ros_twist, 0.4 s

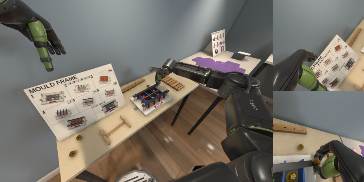R 626 -362 88, 0 -1 -100, 97 -25 0, 17, tips 13 31 124, 25 62 126, 7 63 125, -10 43 56, -22 41 51. L 443 126 424, 0 0 -100, -100 0 0, 96, tips 15 12 123, 21 -106 124, 4 -106 125, -13 -107 122, -28 -104 102. Base. Camera 102 -25 547, 70 -22 -68, -29 -96 0

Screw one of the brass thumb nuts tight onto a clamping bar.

right_twist: {linear: {x: 0.000, y: -0.001, z: 0.000}, angular: {x: 0.00, y: 0.00, z: -0.22}}
right_gripper: {position: 0.001}
right_thumb: {thumb_x: 0.007, thumb_y: 0.000, thumb_z: -0.001}
right_index: {index_x: -0.002, index_y: -0.003, index_z: -0.002}
right_middle: {middle_x: 0.000, middle_y: 0.000, middle_z: 0.000}
right_ring: {ring_x: 0.000, ring_y: 0.000, ring_z: 0.000}
right_little: {little_x: 0.000, little_y: 0.000, little_z: 0.000}
left_twist: {linear: {x: 0.000, y: 0.000, z: 0.000}, angular: {x: 0.00, y: 0.00, z: 0.00}}
left_gripper: {position: 0.096}
left_thumb: {thumb_x: 0.000, thumb_y: 0.000, thumb_z: 0.000}
left_index: {index_x: 0.000, index_y: 0.000, index_z: 0.000}
left_middle: {middle_x: 0.000, middle_y: 0.000, middle_z: 0.000}
left_ring: {ring_x: 0.000, ring_y: 0.000, ring_z: 0.000}
left_little: {little_x: 0.000, little_y: 0.000, little_z: 0.000}
cmd_vel: {linear: {x: 0.000, y: 0.000}, angular: {z: 0.000}}
